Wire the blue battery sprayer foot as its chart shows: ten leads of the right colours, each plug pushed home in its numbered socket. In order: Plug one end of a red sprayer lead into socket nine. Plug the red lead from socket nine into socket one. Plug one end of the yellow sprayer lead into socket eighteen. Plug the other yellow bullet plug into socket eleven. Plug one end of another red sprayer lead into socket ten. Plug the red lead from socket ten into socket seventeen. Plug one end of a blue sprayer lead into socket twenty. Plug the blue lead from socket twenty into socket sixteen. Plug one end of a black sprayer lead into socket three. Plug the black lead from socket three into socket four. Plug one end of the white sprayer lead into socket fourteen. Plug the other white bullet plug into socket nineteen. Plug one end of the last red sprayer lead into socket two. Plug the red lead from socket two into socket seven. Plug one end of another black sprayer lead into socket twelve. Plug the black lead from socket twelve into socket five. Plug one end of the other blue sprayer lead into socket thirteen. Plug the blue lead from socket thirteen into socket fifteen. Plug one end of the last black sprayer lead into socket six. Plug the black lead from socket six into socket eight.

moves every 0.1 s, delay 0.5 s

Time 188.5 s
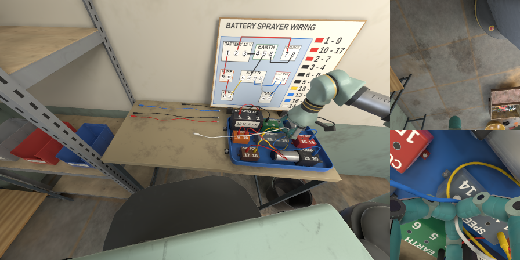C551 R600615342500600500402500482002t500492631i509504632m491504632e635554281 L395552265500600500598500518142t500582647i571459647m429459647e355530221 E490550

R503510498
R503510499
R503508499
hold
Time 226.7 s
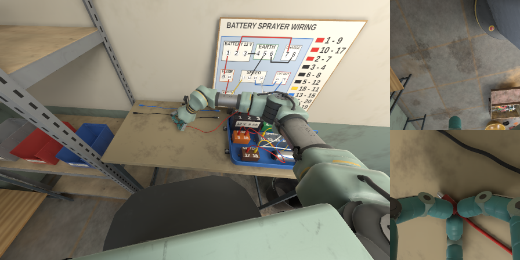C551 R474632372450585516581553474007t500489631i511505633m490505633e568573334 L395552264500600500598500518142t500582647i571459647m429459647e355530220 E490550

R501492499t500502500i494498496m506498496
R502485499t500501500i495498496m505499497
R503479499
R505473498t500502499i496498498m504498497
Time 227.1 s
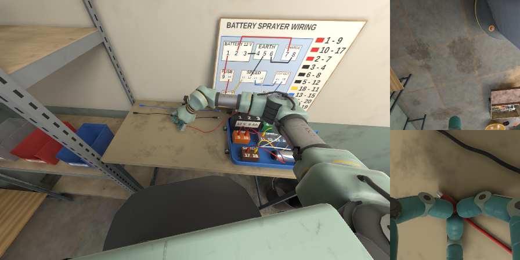C551 R474632372450585516581553474006t500489631i510505632m491505633e568573334 L395552264500600500598500518142t500582647i571459647m429459647e355530220 E490550

R506471498
R505475497
R504483498
Rm505498497
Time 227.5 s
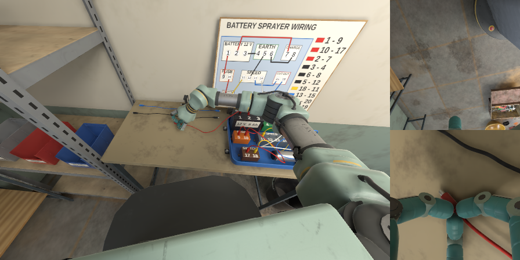C551 R474631372450585516581553474005t500489632i510505632m492505632e568572334 L395552264500600500598500518142t500582647i571459647m429459647e355530220 E490550

hold
hold
hold
Ri495498497
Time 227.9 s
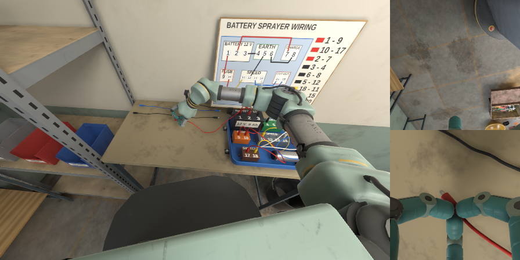C551 R475624371450585516581553474004t500490631i509505632m491505632e570568334 L395552264500600500598500518142t500582647i571459647m429459647e355530220 E490550

Rt500502499
R502496499499502500500m505497497
R508485499496507501500
R518472498491515503500
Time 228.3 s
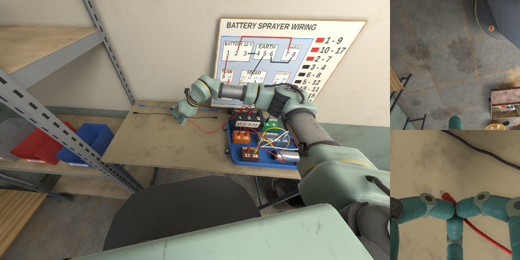C551 R476621371450585516581553474004t500490631i509504632m492505632e571567334 L395552264500600500598500518142t500582647i571459647m429459647e355530220 E490550

R535461497486523504500
R551457496481530505500
R564455495478534506500
R572455495477537506500t500502499i494498496m506497496
R574454494476538506500t500502499i494498496m506498496
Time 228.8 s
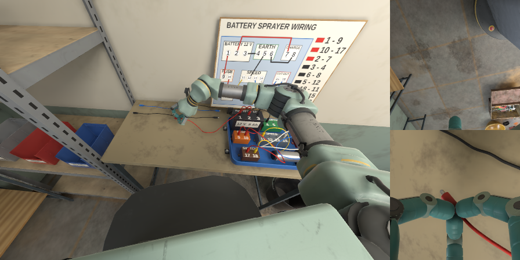C551 R476620371450585516580553472003t500491631i509504632m492504633e571566334 L395552264500600500598500518142t500582647i571459647m429459647e355530220 E490550

R575454494476539506500i493498496m507497495
R575454494475539506500t500502499
R575455494475539506500
R576456495475539506500
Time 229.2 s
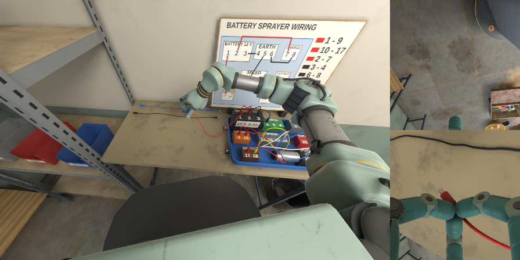C551 R489608371450585516565549442002t500491631i509504632m492503632e583561332 L395552264500600500598500518142t500582647i571459647m429459647e356530220 E490550

R577461495476539505500
R581471494476539505500
R583481494476539505500
R586490493476540505500
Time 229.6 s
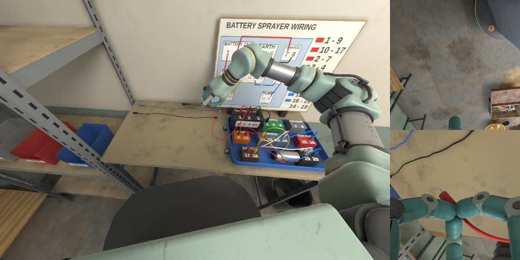C551 R512594369451586514531533411002t500492630i509504632m492503632e600555323 L395552264500600500598500518142t500582647i571459647m429459647e355530220 E490550

R586495494476540504500
R587498493476540504500
R586500493476539504500
R586505493476539504500
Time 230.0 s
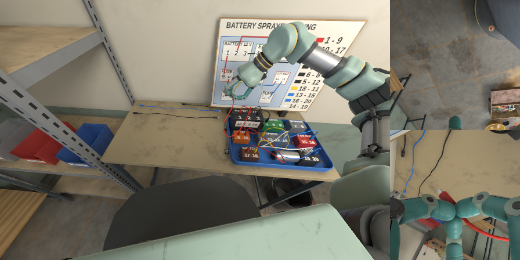C551 R536582368451586513488508401002t500492630i509504632m492503632e613550313 L395552264500600500598500518142t500582647i571459647m429459647e355530220 E490550

R584512493476539504500
R581523494477540503500i494498496m507498496
R577534494477540503500
R574541494477540502500t500501500i495499497m505499497
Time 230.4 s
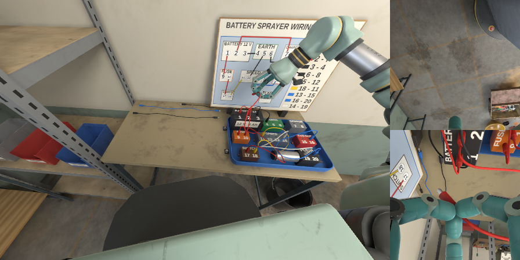C551 R563579366451587511448482417002t500492630i509504632m492503632e624549301 L395552264500600500598500518142t500582647i571459647m429459647e355530220 E490550

R570545494478538503500
R560548495481533502500m505498497
R547549496486525501500
R529545497491515500500e498508504
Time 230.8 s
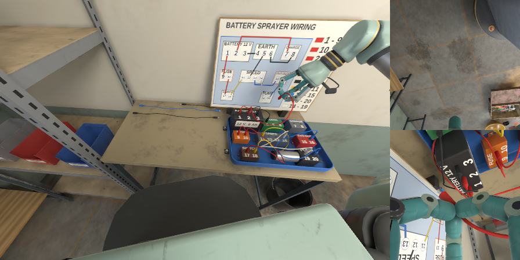C551 R589582365452587509421461453002t500492630i509504632m492503632e629549292 L395552264500600500598500518142t500582647i571459647m429459647e355530220 E490550

R515537498
R505523498
R501511499
hold
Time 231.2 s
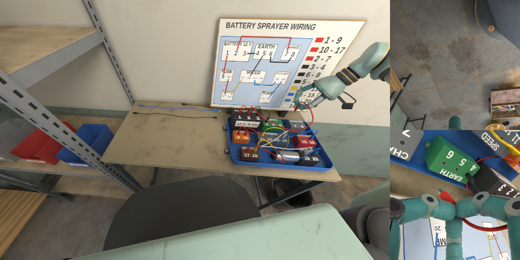C551 R612596363452587508412452500002t500492631i509504632m492503633e631553289 L395552265500600500598500518142t500582647i571459647m429459647e355530221 E490550

hold
hold
hold
hold
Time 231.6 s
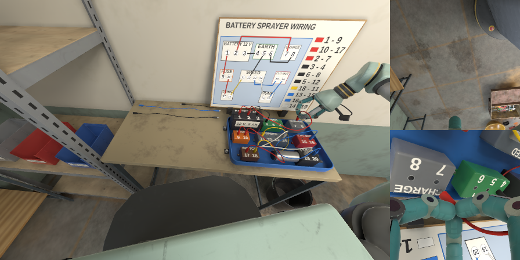C551 R619609363453588507414452515002t500492631i509504632m492503633e630555290 L395552264500600500598500518142t500582647i571459647m429459647e355530220 E490550

R498498498
hold
R498498498
hold
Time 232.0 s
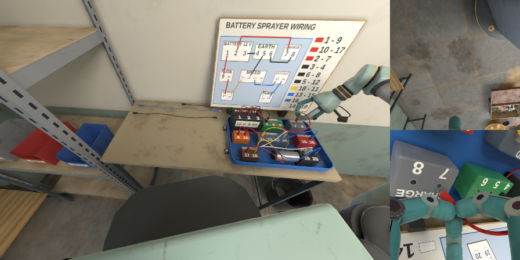C551 R619611363453588507413453515002t500492631i509504632m492503633e631555290 L395552264500600500598500518142t500582647i571459647m429459647e355530220 E490550

hold
hold
hold
R499501500501500501500
R498503500502501502500t500502500i494498497m506498496
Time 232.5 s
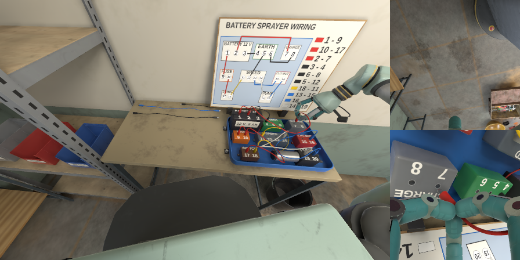C551 R619610363453588507413453515002t500492631i509504632m492503633e631555290 L395552264500600500598500518142t500582647i571459647m429459647e355530220 E490550

R498504500
R498504499i494498496
R499503499t500502499m507497496
R499504499
R500503499
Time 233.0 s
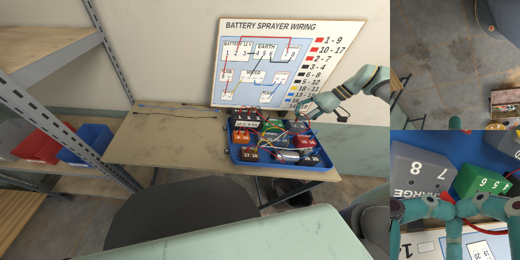C551 R619611363453588507413452515002t500492631i509504632m492503633e631555290 L395552264500600500598500518142t500582647i571459647m429459647e355530220 E490550

R500502499
R502502499i493497495m507497495
R503501499t500503499m508496494
R504501498i492496495
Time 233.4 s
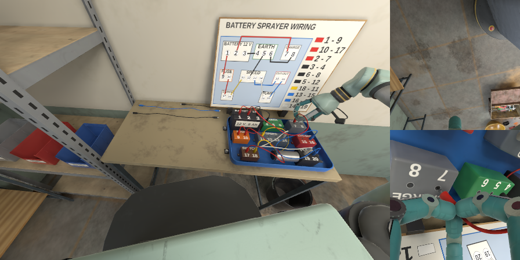C551 R618612363452587509414451515001t500492631i509504633m492504633e631556289 L395552264500600500598500518142t500582647i571459647m429459647e355530220 E490550

R504501498t500503498i491496494m509495493
R505501498
R505501498t500503498
R505501498
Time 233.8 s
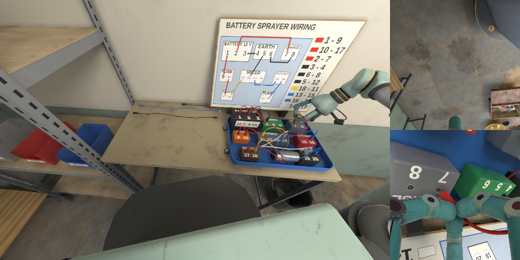C551 R619613363452587509414451515001t500493631i509504633m492504633e631556289 L395552265500600500598500518142t500582647i571459647m429459647e355530221 E490550

R505502498500500498500
R504502498499500494500
R502502498498500489500
R501502498497500484500m509495494
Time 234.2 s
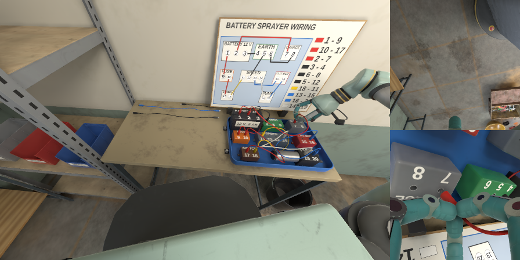C551 R619613363451587509414451515001t500493631i509504633m492504633e631557289 L395552265500600500598500518142t500582647i571459647m429459647e355530221 E490550

R500502499496500480500
R500502499495500477500
R499502499495500475500
R499502499495500473500
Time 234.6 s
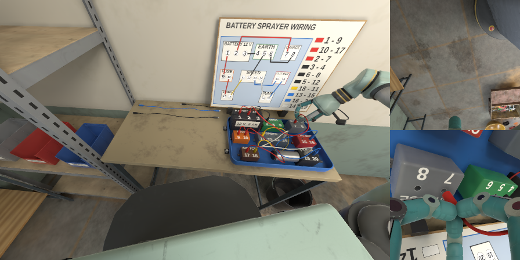C551 R621613363452587509414452515001t500493631i509505633m492504633e631556289 L395552265500600500598500518142t500582647i571459647m429459647e355530221 E490550

R499502499495500473500
R500502499496500480500
R501502499498500488500
hold
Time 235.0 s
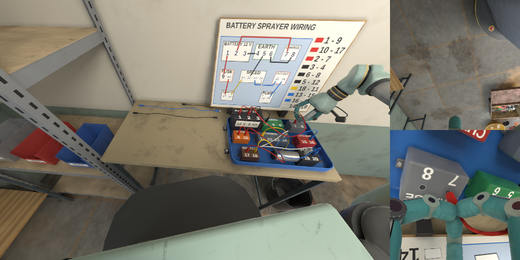C551 R621613363469595506406469516001t500493631i509504633m492504633e631555289 L395552265500600500598500518142t500582647i571459647m429459647e355530221 E490550

hold
hold
hold
R504503498t500507495i487494490m514493489
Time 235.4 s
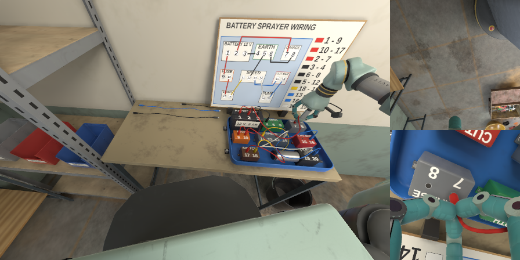C551 R621613363496600501402496517001t500493631i509504633m492504633e630553292 L395552265500600500598500518142t500582647i571459647m429459647e355530221 E490550

R504504498t500510492i482491485m518491484
R505505498t500511492m519490484
R504507498
R504509498
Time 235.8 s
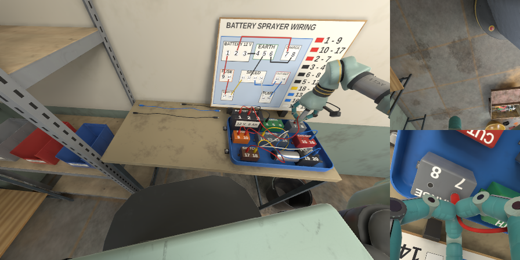C551 R621613363500600501401500517001t500493631i509504633m492503633e630553292 L395552265500600500598500518142t500582647i571459647m429459647e355530221 E490550

R504510498
R505511498
R505511499
R504508499
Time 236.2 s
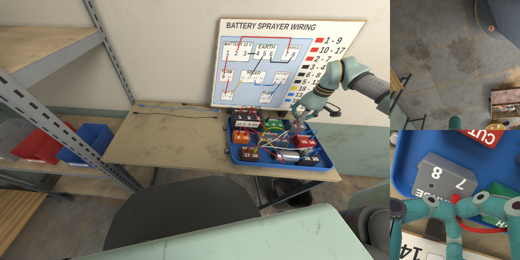C551 R621613363500600501401500517001t500493631i509504632m492503633e630553292 L395552265500600500598500518142t500582647i571459647m429459647e355530221 E490550

R504509499
hold
hold
hold
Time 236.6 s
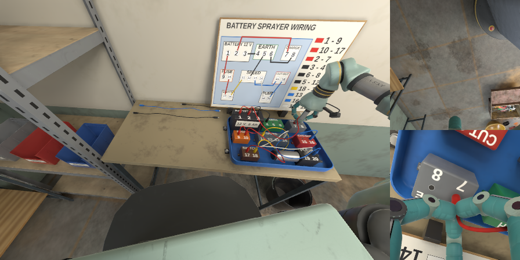C551 R622615363500600501401499517001t500493631i509504632m492504633e630554292 L395552265500600500598500518142t500582647i571459647m429459647e355530221 E490550

R502503499t500509493i483492487m517491486
R500499499t500501497i492497493m507497493
R499497499t500491501i503503499m496503498
Rt500488502i508506500m492506500
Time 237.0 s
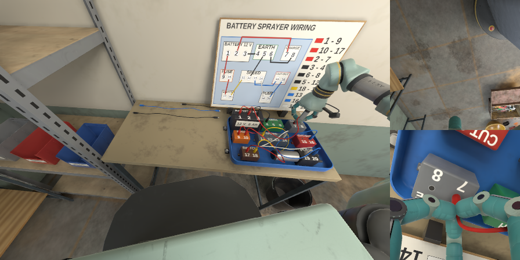C551 R622615363499600501401499517001t500493631i509504632m492504633e630554293 L395552265500600500598500518142t500582647i571459647m429459647e356530221 E490550

R500495499t500488502i509507501m490507501
R500491498t500494501m493505502
R503480498i503502501m497502501
R508468497i500500501
R515452497i499499500
R515443496
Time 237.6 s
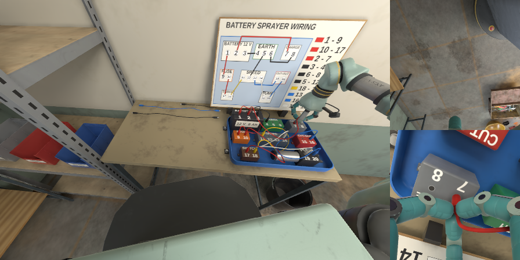C551 R621615362500600500401500517009t500486632i511506631m490505631e629553292 L395552265500600500598500518142t500582647i571459647m429459647e355530220 E490550

R494441501500499497500m501500500
R466446506500497494500
R438457512500496491500
R424466515500496489500
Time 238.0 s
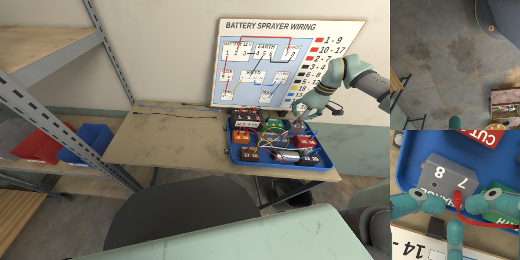C551 R622610362500600501401500517024t500480633i517510633m483510633e630552292 L395552264500600500598500518142t500582647i571459647m429459647e355530220 E490550

R417473516500496489500
R416477516500496489500
R415482515499496490500e453476547
R414487515499496490500e447474546
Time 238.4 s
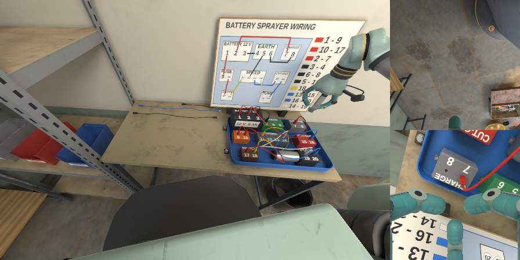C551 R622593363502600501401502516023t500480633i517509633m483510633e628546293 L395552264500600500598500518142t500582647i571459647m429459647e354530221 E490550

R414492515499496490500
R413496516500496490500
R413498516500496490500e426481543
R413500517500496490500
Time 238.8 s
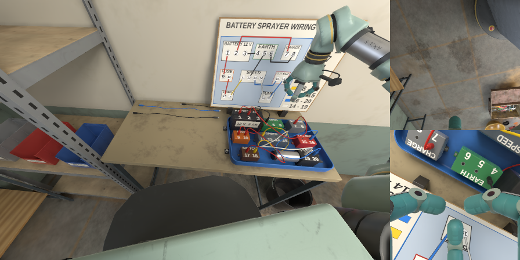C551 R599584368514599501402513512022t500480633i517509633m484510633e620540304 L395552264500600500598500518142t500582647i571459647m429459647e355530220 E490550

R415505516500496490500
R417512516499496490500
R422527514499496490500
R428541513499496490500e413521521
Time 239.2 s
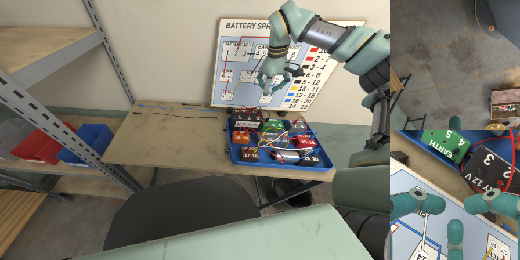C551 R572581373525597501403525507022t500480633i517509633m484510633e603533319 L395552264500600500598500518142t500582647i571459647m429459647e355530220 E490550

R435554512500496490500e415531516
R444561510500496490500e419540511
R459564507500496491500
R474564504499496492500
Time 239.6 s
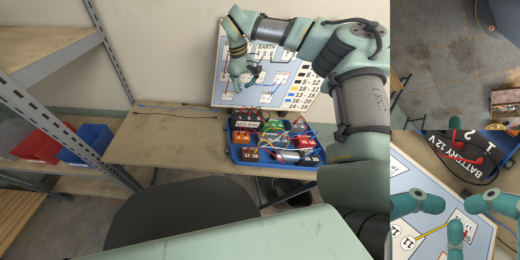C551 R545582378536593502407535503022t500480633i517509633m484510633e577529330 L395552264500600500598500518142t500582647i571459647m429459647e355530220 E490550

R488556501
R496545499500498497500
R500528499
hold
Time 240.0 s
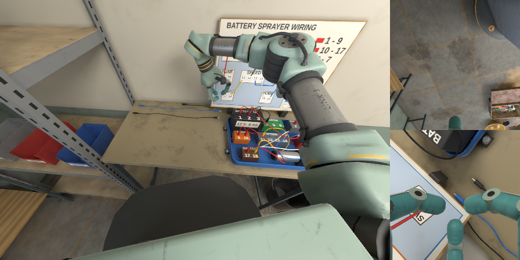C551 R524597383546589502411546499022t500480633i517509633m484510633e551536336 L395552264500600500598500518142t500582647i571459647m429459647e356530220 E490550

hold
hold
hold
hold
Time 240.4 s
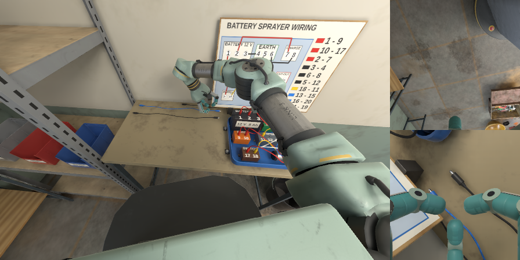C551 R517615384553585502415553496022t500480633i517509633m484510633e539550337 L395552264500600500598500518142t500582647i571459647m429459647e356530220 E490550

hold
R502499498
R504499498
hold
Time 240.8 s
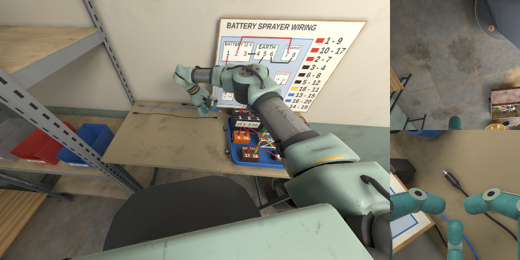C551 R517619384553585503415553495022t500480633i517509633m484510633e538552337 L395552264500600500598500518142t500582647i571459647m429459647e356530220 E490550

hold
R502499499
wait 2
R510509499
R519518499500501500500
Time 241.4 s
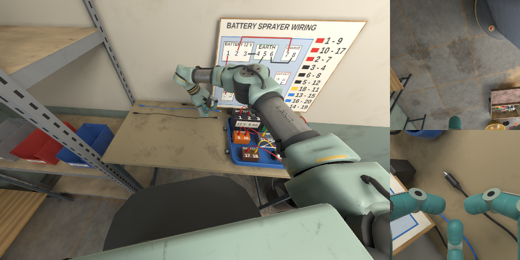C551 R518619384553585503415553495022t500480633i517509633m484510633e539552337 L395552264500600500598500518142t500582647i571459647m429459647e356530220 E490550

R524525499
R523524499
R516521499
R511516499
R506514499
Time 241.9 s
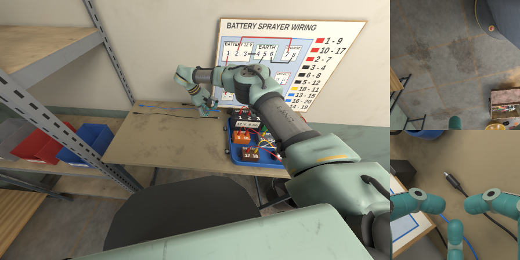C551 R519620384553585503415553495022t500480633i517509633m484510633e539552337 L395552264500600500598500518142t500582647i571459647m429459647e356530220 E490550

R504512499
R502508499
hold
R501501499
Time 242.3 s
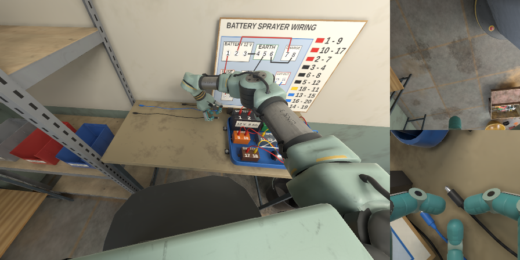C551 R525628384553585503415553496022t500480633i517509633m484510633e544557337 L395552264500600500598500518142t500582647i571459647m429459647e355530220 E490550

Rt500504500i496498500m503498500
Rt500505500m504498500
Rt500505500i496498500m504498500
Rt500504500i495498500m504498500
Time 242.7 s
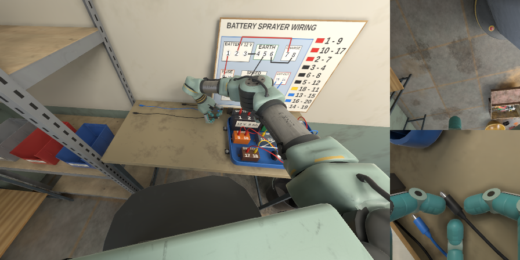C551 R526632384553585503415553496022t500480633i517509633m484509633e545560337 L395552264500600500598500518142t500582647i571459647m429459647e356530220 E490550

Rt500504500m504498500
Rt500504500i496498500m504498500
Rt500499500i496498500m504498500
Rt500501499i498499498m502499498
Rt500502498i495498496m505497496
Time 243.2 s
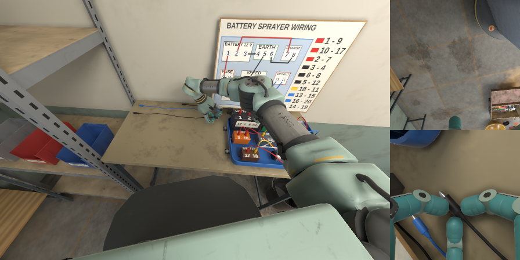C551 R526632384553585503415553496014t500485633i514507632m487507633e545561337 L395552264500600500598500518142t500582647i571459647m429459647e356530220 E490550

Rm505498496
hold
hold
R501494499i494498496m506498496
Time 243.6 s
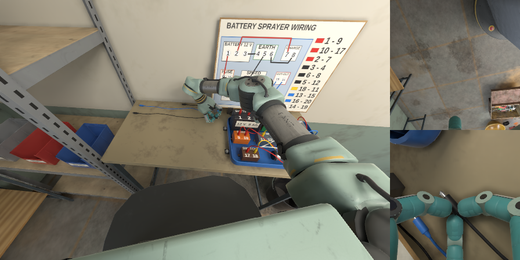C551 R526632384553585503415553496008t500488633i511506633m489506634e545561337 L395552264500600500598500518142t500582647i571459647m429459647e356530220 E490550

R501489499t500502499i493497495m507497495
R501481499
R501476498t500502500
R501472499t500503499
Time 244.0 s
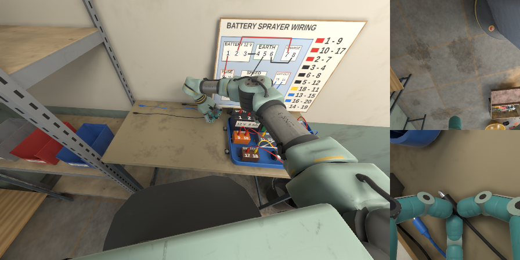C551 R526632384553585503415553496007t500488631i510505633m490505633e545561337 L395552264500600500598500518142t500582647i571459647m429459647e356530220 E490550

R502472499
R502479499i494497496
hold
Rm506497496
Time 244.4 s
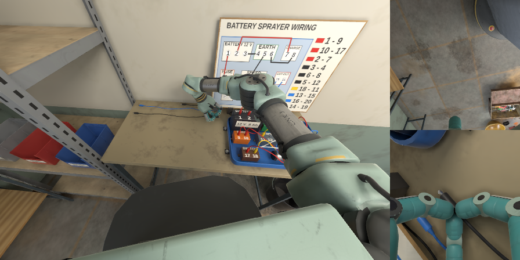C551 R526629384553585503415553496004t500490631i509504632m491504632e545559337 L395552264500600500598500518142t500582647i571459647m429459647e356530220 E490550

hold
hold
R501484499501502504500t500502500
R502468498503503508500
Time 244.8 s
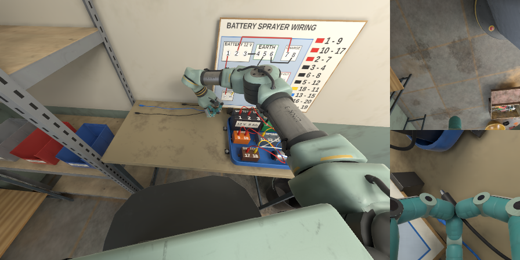C551 R526622384553585503415553496004t500490631i509504632m491504632e546553338 L395552264500600500598500518142t500582647i571459647m429459647e356530220 E490550

R504447498506505514500
R507434494507507518500i494498496m507498496
R516428485507508522500
R526429473507509524500
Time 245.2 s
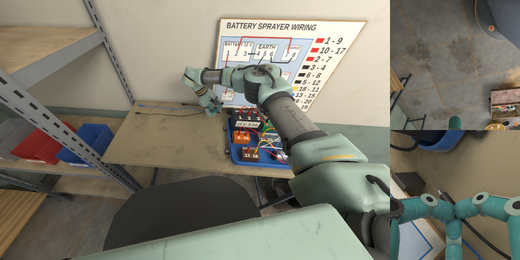C551 R526621384553585503415553496002t500491630i509503631m491503631e546553338 L395552264500600500598500518142t500582647i571459647m429459647e356530220 E490550

R538438461507509525500
R547450452507509525500
R556467445505510525500
R561481442505510525500
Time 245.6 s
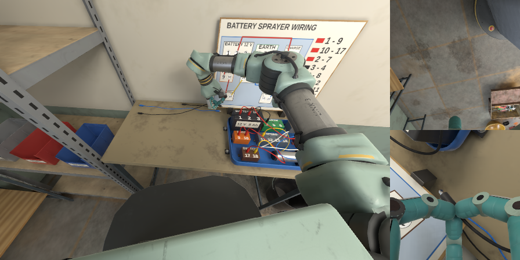C551 R526606383541591505409540504002t500492630i509504632m491504632e556544337 L395552264500600500598500518142t500582647i571459647m429459647e356530220 E490550

R566493441503510525500
R569500443503510525500
R572508448502510525500
R573515454502510525500
